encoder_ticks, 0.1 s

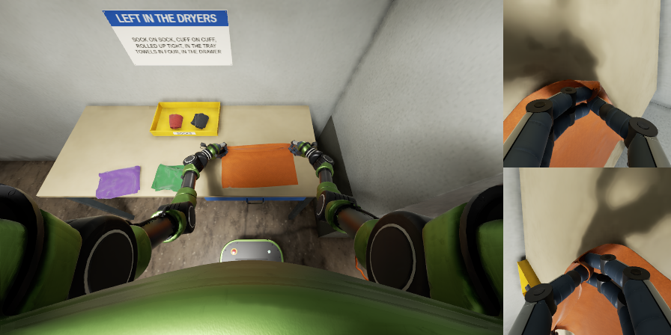R joints 17 21 40 106 -53 56, 678 -234 891, 58 38 -72, -58 -42 -69, 0, tips 0 -2 145, 12 6 147, -12 2 147. L joints 8 15 50 102 -49 61, 659 154 891, 53 -41 -74, 55 -50 67, 0, tips 0 8 144, 12 -3 146, -12 -3 146. Torso joints 798. Base. Head 0 63. Camera 90 0 1784, 46 0 -89, 0 -100 0
2236,2282,2503,3250,1444,2686,0,0,-2,145,12,6,147,-12,2,147,2140,2218,2615,3212,1494,2741,0,0,8,144,12,-3,146,-12,-3,146,798,0,0,2048,2048,2765

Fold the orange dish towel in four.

2236,2280,2509,3248,1446,2689,0,0,21,131,12,-13,137,-12,-18,136,2140,2216,2619,3211,1495,2744,0,0,-13,133,12,13,137,-12,14,137,798,1,0,2048,2049,2764
